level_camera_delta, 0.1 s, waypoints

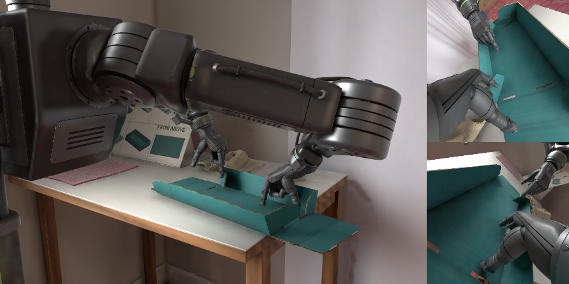R 150 330 843, 1 100 0, -70 1 71, 57, tips 13 -8 103, 13 88 104, 5 37 62, -8 34 55, -18 33 50. L -15 286 1016, -18 98 9, -87 -20 44, 55, tips 13 10 103, 13 -78 107, 5 -37 62, -8 -34 56, -18 -33 50. Base. Camera 1082, 0 20 98, 100 1 0

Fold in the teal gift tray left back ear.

R501505498498500499485t500501501i501487503m500500499r500500499l501501500 L489498501501499501501t500500501i500498499m500500500r500500500l500500500 B500500500
